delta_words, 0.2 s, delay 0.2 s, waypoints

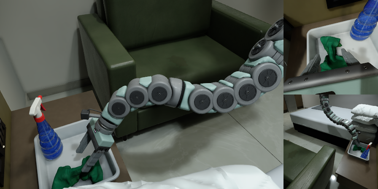R -206 656 440, -55 79 -26, -43 0 90, 72. Base. Camera 1172, 0 64 77, 100 0 0

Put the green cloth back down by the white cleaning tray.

R right 35 up 65 away 15 cw 1 B500501500
